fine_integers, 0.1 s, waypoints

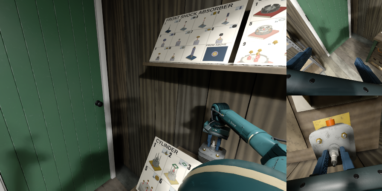R 173 -743 243, 0 0 -100, 100 -5 0, 30. L 418 265 499, 68 -51 -53, -73 -55 -41, 110. Base. Head -50 17. Camera 89 -71 693, 62 -73 -29, -76 -64 0
17286,-74334,24314,22747,21638,-14,2959,41824,26495,49861,22596,-14598,14959,11000,0,0,0,-8710,2954

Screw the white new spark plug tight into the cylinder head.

17180,-74393,24357,22724,21656,-12,0,41801,26521,49872,22595,-14597,14959,11000,6,-6,2,-8800,3026
